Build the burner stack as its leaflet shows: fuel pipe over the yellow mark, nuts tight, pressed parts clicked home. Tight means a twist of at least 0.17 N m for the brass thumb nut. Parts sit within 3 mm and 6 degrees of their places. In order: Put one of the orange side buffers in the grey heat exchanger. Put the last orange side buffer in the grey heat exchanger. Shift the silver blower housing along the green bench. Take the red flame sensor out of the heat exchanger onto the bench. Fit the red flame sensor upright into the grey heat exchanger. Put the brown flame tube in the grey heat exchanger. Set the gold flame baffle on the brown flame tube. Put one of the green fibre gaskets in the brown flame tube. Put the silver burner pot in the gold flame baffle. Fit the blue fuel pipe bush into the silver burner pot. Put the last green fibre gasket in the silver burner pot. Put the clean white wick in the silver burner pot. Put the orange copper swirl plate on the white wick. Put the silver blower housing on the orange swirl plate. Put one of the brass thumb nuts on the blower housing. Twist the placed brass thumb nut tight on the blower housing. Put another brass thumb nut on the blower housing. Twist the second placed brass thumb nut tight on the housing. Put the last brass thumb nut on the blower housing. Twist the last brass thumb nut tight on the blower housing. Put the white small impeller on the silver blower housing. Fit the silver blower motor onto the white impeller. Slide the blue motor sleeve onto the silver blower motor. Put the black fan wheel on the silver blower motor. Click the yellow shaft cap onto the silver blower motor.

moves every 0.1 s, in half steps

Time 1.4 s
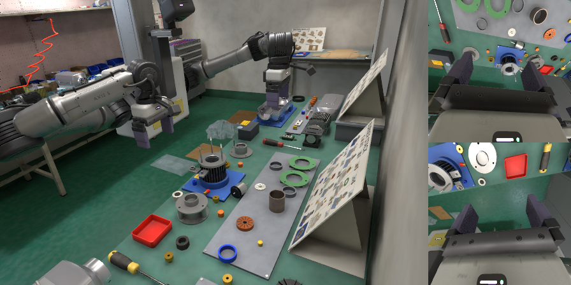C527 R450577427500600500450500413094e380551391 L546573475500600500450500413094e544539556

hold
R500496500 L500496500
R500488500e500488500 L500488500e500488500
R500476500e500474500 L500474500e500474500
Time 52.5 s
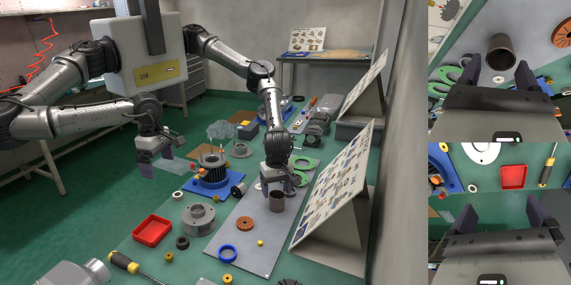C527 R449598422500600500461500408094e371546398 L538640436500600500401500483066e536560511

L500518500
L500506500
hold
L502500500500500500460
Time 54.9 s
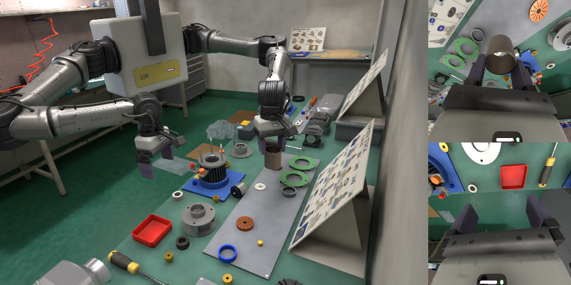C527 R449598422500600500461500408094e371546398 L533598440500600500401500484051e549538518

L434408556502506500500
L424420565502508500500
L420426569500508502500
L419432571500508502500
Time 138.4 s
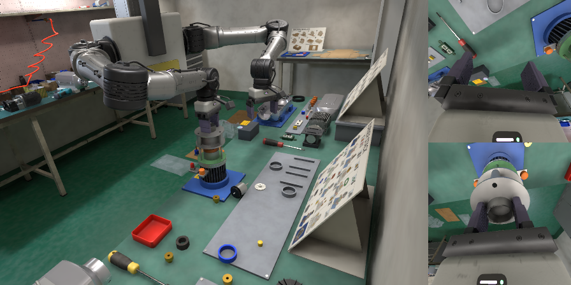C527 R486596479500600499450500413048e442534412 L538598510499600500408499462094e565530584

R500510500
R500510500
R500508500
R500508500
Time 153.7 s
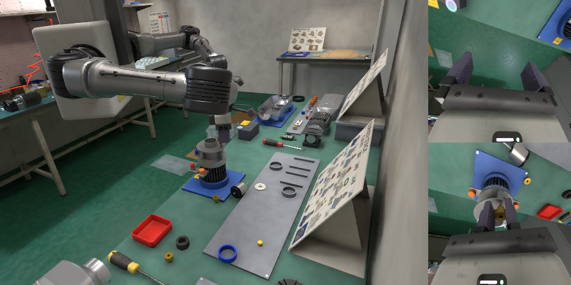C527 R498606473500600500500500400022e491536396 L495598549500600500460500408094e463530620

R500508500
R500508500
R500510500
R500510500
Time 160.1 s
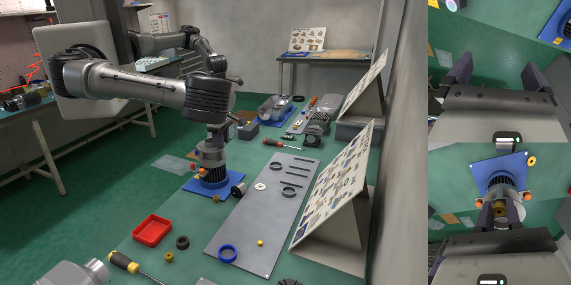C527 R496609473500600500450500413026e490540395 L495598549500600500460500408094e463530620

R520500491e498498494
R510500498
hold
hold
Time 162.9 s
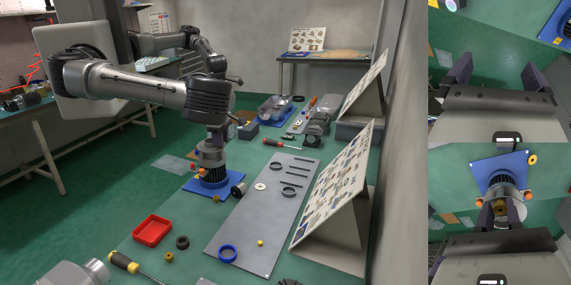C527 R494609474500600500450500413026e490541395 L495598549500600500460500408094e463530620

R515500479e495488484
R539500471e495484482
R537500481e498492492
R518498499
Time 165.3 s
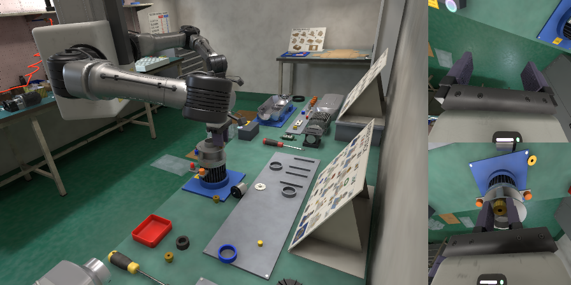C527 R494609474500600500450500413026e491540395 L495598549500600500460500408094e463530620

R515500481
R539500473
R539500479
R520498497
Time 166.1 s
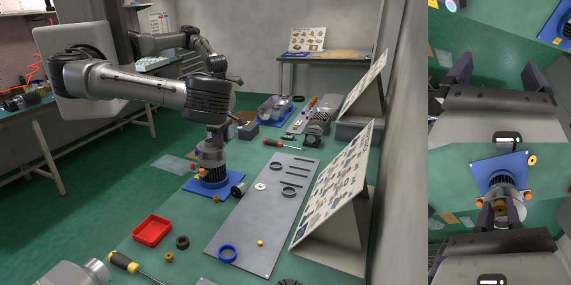C527 R494609474500600500450500413026e490541395 L495598549500600500460500408094e463530620

R508500496500452500500
R530498495500416500474
R524500499500432500500
R508500502500470500500
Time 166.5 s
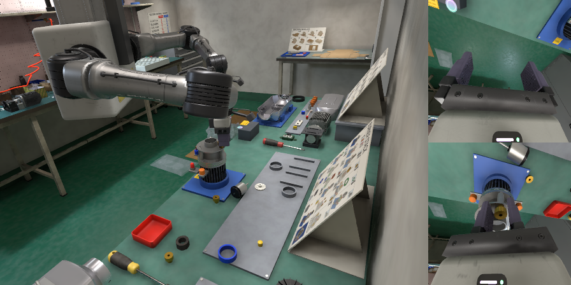C527 R498609473500600500491500400030e491538396 L496598549500600500460500408094e463530620

hold
R500500500
hold
hold
hold
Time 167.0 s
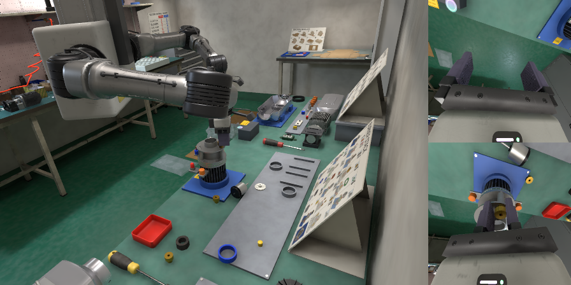C527 R498608473500600500492500400024e491538396 L495598549500600500460500408094e463530620

R500500496500538500500
R500500492500574500500e496506492
R496500490500590500500
R494500490500590500500
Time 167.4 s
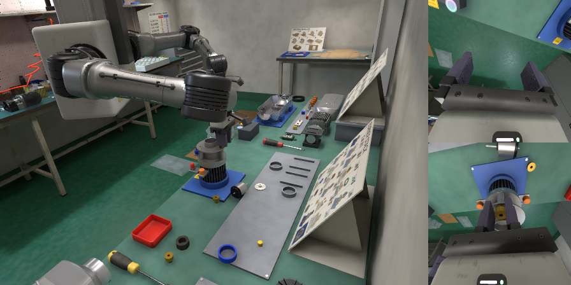C527 R498608472500600500447500415022e490539394 L496598549500600500460500408094e463530620

R494500492500592500500
R502500502500478500500e502494504
R504500506
hold
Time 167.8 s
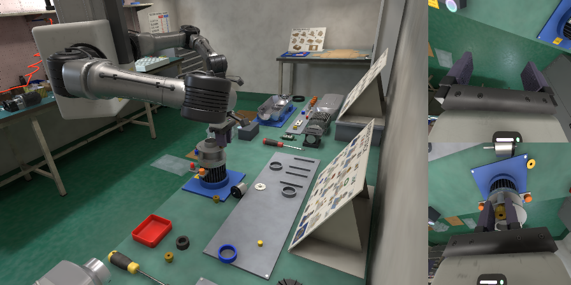C527 R498608472500600500447500415022e490540394 L496598549500600500460500408094e463530620

hold
hold
R498500498500530500500
R496500496502556500500
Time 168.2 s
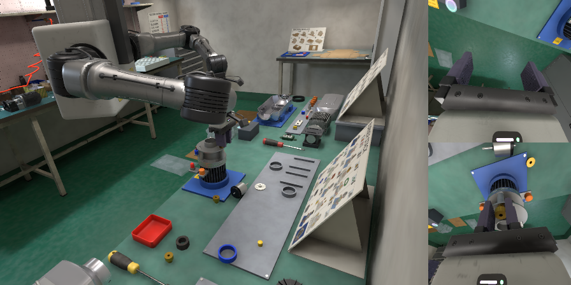C527 R497608471500600500438500422022e490540394 L495598549500600500460500408094e463530620

R496500496502548500500
hold
R500500500500508500500
hold
hold
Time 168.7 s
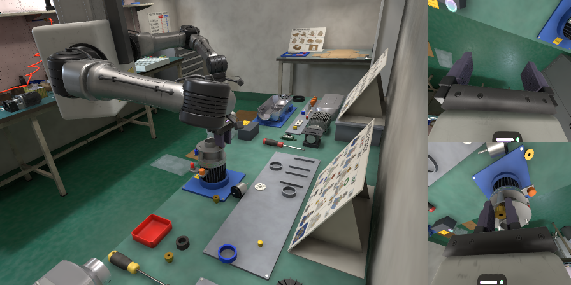C527 R497608471500600500427500431022e489542393 L495598549500600500460500408094e463530620

R500500500500504500510
R500500500500504500507
hold
hold
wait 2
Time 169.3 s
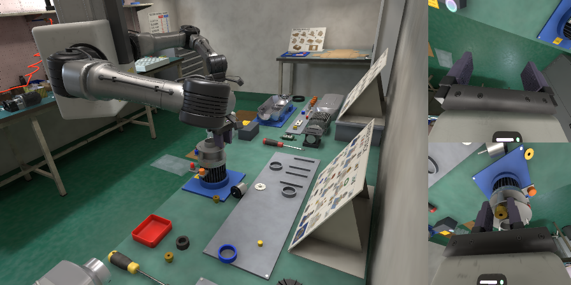C527 R497608471500600500426500432029e489542393 L495598549500600500460500408094e463530620

R500496498
R500478496500498500500
R498460492500492500500
R491460478500476500500
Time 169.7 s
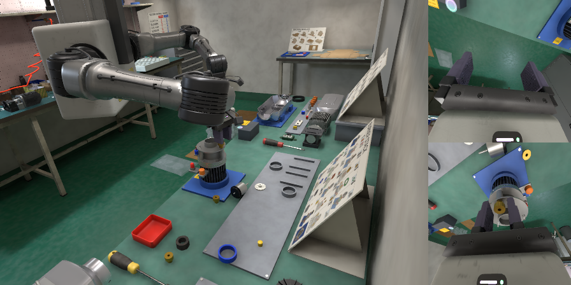C527 R497603470501600500429501429029e489539391 L496598549500600500460500408094e463530620

R485474463500460500509e487468464
R480490453500450500500
R480502451500448500500
R480524449498446502500
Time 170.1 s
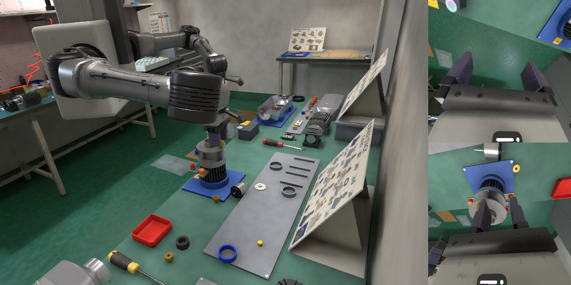C527 R493602460501600501458501409038e485535383 L495598549500600500460500408094e463530620

R480546449498446502500
R480578453500450500500
R483600461500458500500e479546479
R487610468500466500500e486548491
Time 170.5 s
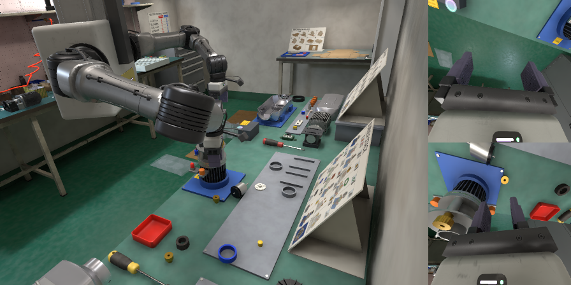C527 R489619451500600500491500400038e480541376 L495598549500600500460500408094e463530620

R491604476500474500500e490548500
R495590484500484500500e492546504
R496572494e496540510
R500550500
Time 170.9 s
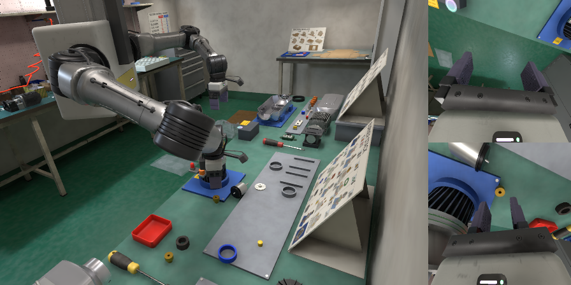C527 R488636449500600500501500400038e479550377 L495598549500600500460500408094e463530620

R500534500500500498500
R500516498
hold
hold
hold
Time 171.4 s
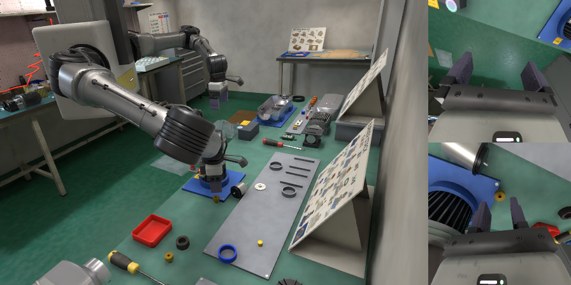C527 R488639448500600500501500400038e478553378 L496598549500600500460500408094e463530620

hold
R500520500
R502540502500502502500
R500548502
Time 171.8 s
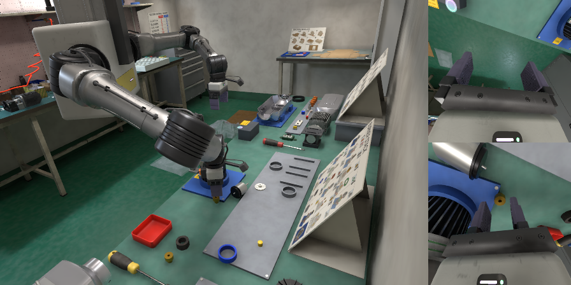C527 R488644449499600500500500400038e478556379 L495598549500600500460500408094e463530620

R502542502
R502536498
R500528498e500512510
R498516500
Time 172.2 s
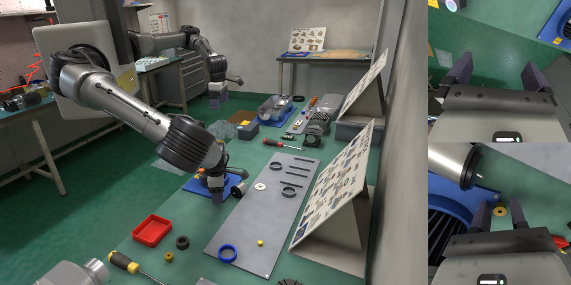C527 R488651448499600500500500400038e478560381 L495598549500600500460500408094e463530620

R500506502
hold
R500500500500500500462
hold
hold
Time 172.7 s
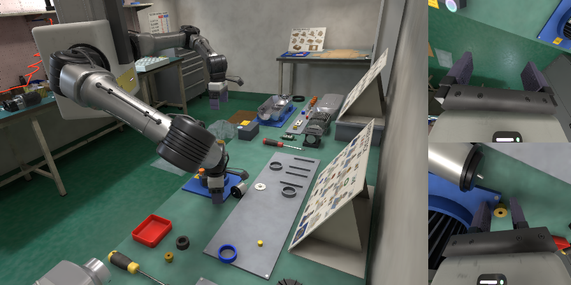C527 R488652449499600500500500400036e478560382 L495598549500600500460500408094e463530620

hold
hold
R500500500
hold
hold
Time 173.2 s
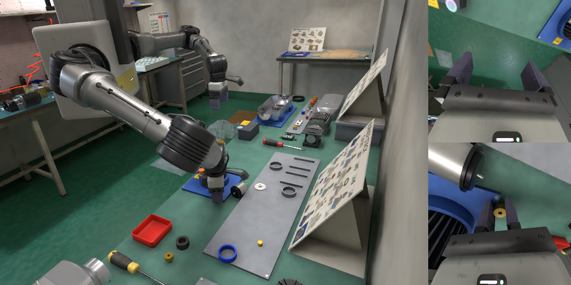C527 R488652449499600500500500400023e478560381 L495598549500600500460500408094e463530620

R500474500
R500442500
R502406500
R502384500500498500500e507430476
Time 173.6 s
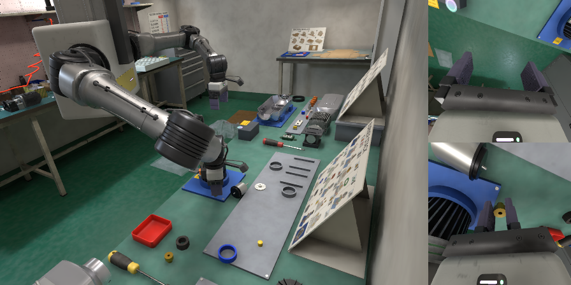C527 R488641449500600500500500400022e478555378 L495598549500600500460500408094e463530620

R500370508500492500500e511420484
R499366520500484500500e516416495
R497368536500472500500
R496378548498462502500
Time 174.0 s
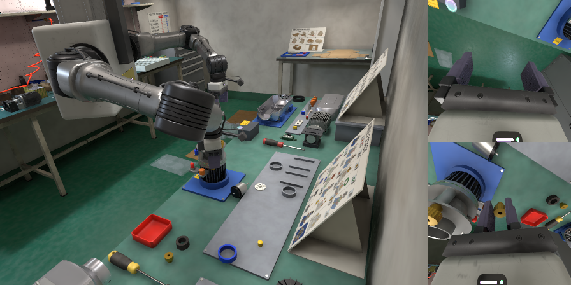C527 R488614452500600501511501401022e481538376 L495598549500600500460500408094e463530620

R496398562498450502500
R497422570500444500500
R495450574500440500500
R495472574500440500500e535476575
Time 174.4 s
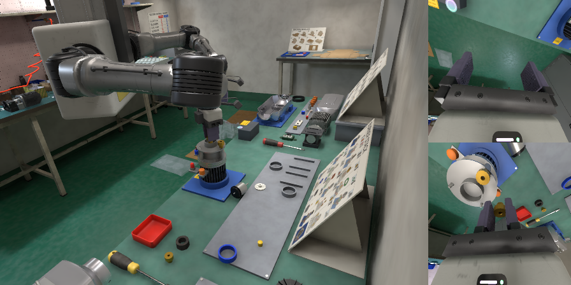C527 R487597466500600500547500412022e488528388 L496598549500600500460500408094e463530620

R495486576500440500500
R495494574500442500500
R495502572500442500500
R495508570500444500500
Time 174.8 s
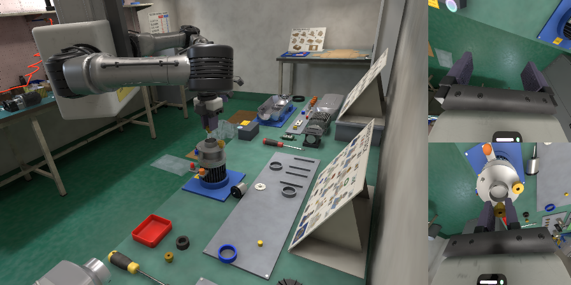C527 R486596481500600500579500439022e494526404 L496598549500600500460500408094e463530620

R496512562502450500500
R496518552502458500500
R497526530500474500500
R498530512500490500500
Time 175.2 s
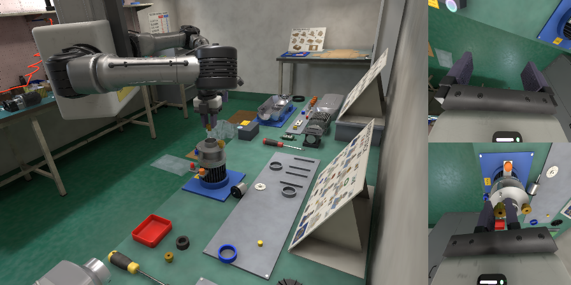C527 R485599492500600500594500465022e497529415 L495598549500600500460500408094e463530620

R500522502e500510508
Re500502502
hold
hold
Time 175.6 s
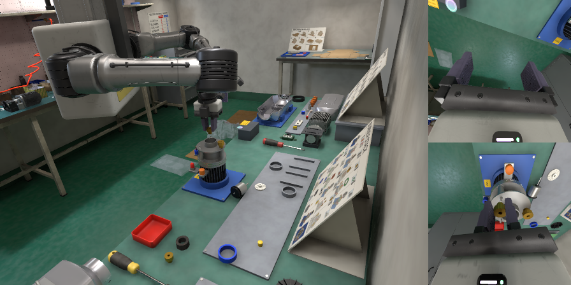C527 R485602492500600500594500466022e497531415 L495598549500600500460500408094e463530620

R500500498
R502504498
R504508500
R502508500
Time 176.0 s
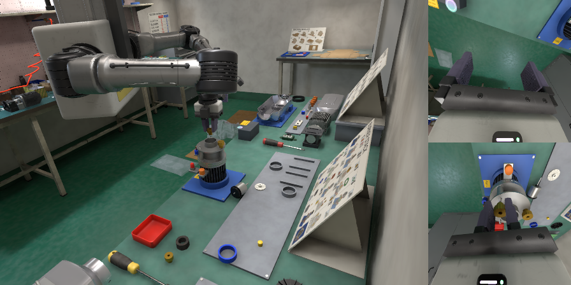C527 R486603492500600500594500466022e497531415 L495598549500600500460500408094e463530620

R500508500
R500510500
R500510500
R500510500
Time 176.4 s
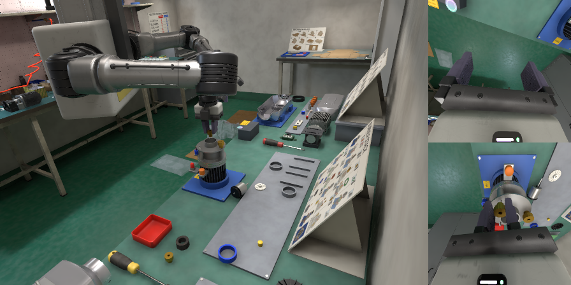C527 R486605492500600500594500466022e497533415 L495598549500600500460500408094e463530620

R500510500
R500510500
R500508500
R500508500
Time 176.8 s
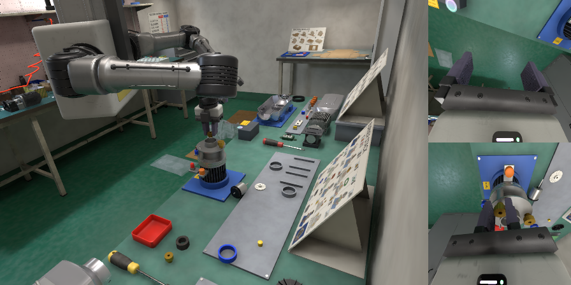C527 R486607492500600500594500466022e497534416 L495598549500600500460500408094e463530620

R500508500
R500506500
hold
hold
R500500500
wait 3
R500500500500500500510
R500500500500500500507
hold
hold
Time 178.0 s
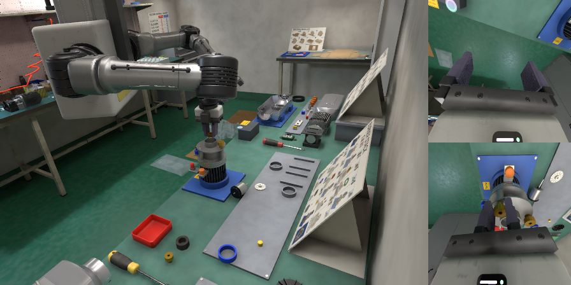C527 R486608492499600500594500466026e496535416 L495598549500600500460500408094e463530620

hold
hold
R500500500500496500500
R500500502500490500500
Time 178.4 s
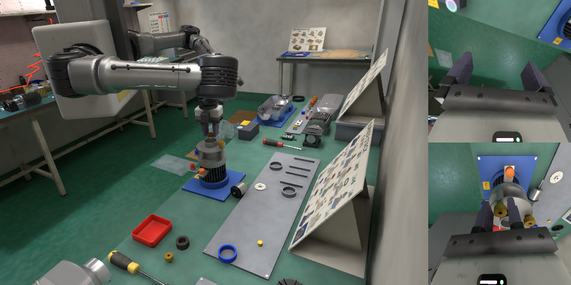C527 R486608492499600500595500467029e496535416 L495598549500600500460500408094e463530620

R500500504500480500500
R498502506500470500500
R498502506500464500500
R498502506500468500500
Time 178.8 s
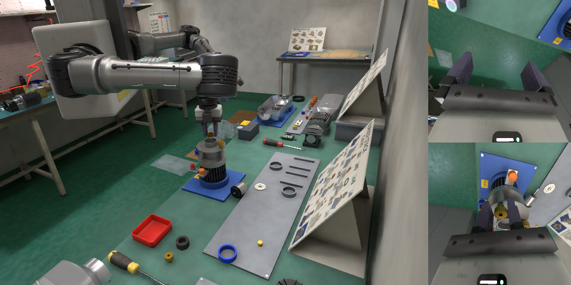C527 R485608493500600500599500488029e497534417 L495598549500600500460500408094e463530620

R498500506500474500500
R498500504500482500500
R500500506500488500497
R505502514
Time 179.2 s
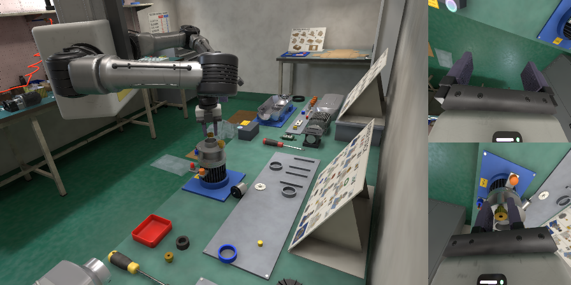C527 R485608494500600500600500500029e497534418 L495598549500600500460500408094e463530620

R503500520
R497500514
R490500496
R491500466
